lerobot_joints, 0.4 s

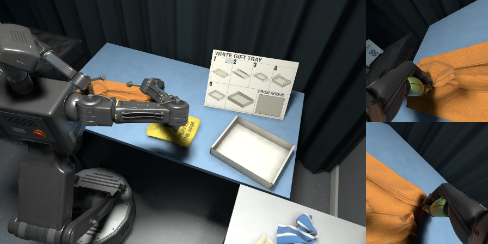R joints 70 78 -94 121 29 -45 69, 463 -327 833, 16 1 -99, 99 2 16, 0, tips 15 44 124, 22 50 125, 5 53 127, -12 47 121, -27 49 109. L joints 91 6 -113 114 -125 101 -38, 398 15 837, 7 3 -100, -86 -50 -8, 0, tips 15 -41 125, 22 -51 126, 4 -49 125, -12 -47 122, -28 -49 110. Torso joints 376. Base. Camera -549 -674 1892, 62 11 -78, 20 -98 1
{"right_j1.pos": 70.3, "right_j2.pos": 78.4, "right_j3.pos": -93.9, "right_j4.pos": 120.8, "right_j5.pos": 28.9, "right_j6.pos": -45.2, "right_j7.pos": 69.2, "right_grip.pos": 0, "right_thumb_x.pos": 14.8, "right_thumb_y.pos": 44.5, "right_thumb_z.pos": 124.3, "right_index_x.pos": 21.9, "right_index_y.pos": 49.6, "right_index_z.pos": 125.5, "right_middle_x.pos": 5.5, "right_middle_y.pos": 52.6, "right_middle_z.pos": 127.2, "right_ring_x.pos": -12.5, "right_ring_y.pos": 47.2, "right_ring_z.pos": 121.2, "right_little_x.pos": -27.3, "right_little_y.pos": 48.9, "right_little_z.pos": 109.3, "left_j1.pos": 91.0, "left_j2.pos": 6.0, "left_j3.pos": -112.8, "left_j4.pos": 114.0, "left_j5.pos": -124.9, "left_j6.pos": 101.3, "left_j7.pos": -38.0, "left_grip.pos": 0, "left_thumb_x.pos": 14.5, "left_thumb_y.pos": -40.6, "left_thumb_z.pos": 125.1, "left_index_x.pos": 22.1, "left_index_y.pos": -50.9, "left_index_z.pos": 125.8, "left_middle_x.pos": 4.1, "left_middle_y.pos": -49.0, "left_middle_z.pos": 125.4, "left_ring_x.pos": -12.2, "left_ring_y.pos": -46.7, "left_ring_z.pos": 121.9, "left_little_x.pos": -27.5, "left_little_y.pos": -49.0, "left_little_z.pos": 109.6, "t1.pos": 375.7, "forward.pos": 0.0, "left.pos": 0.0, "turn_left.pos": 0.0}

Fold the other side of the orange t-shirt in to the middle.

{"right_j1.pos": 69.9, "right_j2.pos": 78.9, "right_j3.pos": -93.9, "right_j4.pos": 121.6, "right_j5.pos": 28.4, "right_j6.pos": -45.3, "right_j7.pos": 69.7, "right_grip.pos": 0, "right_thumb_x.pos": 18.8, "right_thumb_y.pos": 73.4, "right_thumb_z.pos": 108.8, "right_index_x.pos": 19.4, "right_index_y.pos": 34.6, "right_index_z.pos": 118.5, "right_middle_x.pos": 4.9, "right_middle_y.pos": 41.8, "right_middle_z.pos": 120.9, "right_ring_x.pos": -13.0, "right_ring_y.pos": 49.7, "right_ring_z.pos": 121.7, "right_little_x.pos": -28.3, "right_little_y.pos": 51.4, "right_little_z.pos": 109.8, "left_j1.pos": 90.9, "left_j2.pos": 5.7, "left_j3.pos": -112.7, "left_j4.pos": 114.3, "left_j5.pos": -124.7, "left_j6.pos": 101.7, "left_j7.pos": -37.5, "left_grip.pos": 0, "left_thumb_x.pos": 19.1, "left_thumb_y.pos": -72.1, "left_thumb_z.pos": 108.6, "left_index_x.pos": 19.1, "left_index_y.pos": -32.4, "left_index_z.pos": 117.3, "left_middle_x.pos": 4.5, "left_middle_y.pos": -42.3, "left_middle_z.pos": 120.9, "left_ring_x.pos": -12.7, "left_ring_y.pos": -49.6, "left_ring_z.pos": 121.9, "left_little_x.pos": -28.0, "left_little_y.pos": -51.5, "left_little_z.pos": 109.6, "t1.pos": 375.7, "forward.pos": 0.0, "left.pos": 0.2, "turn_left.pos": 0.0}
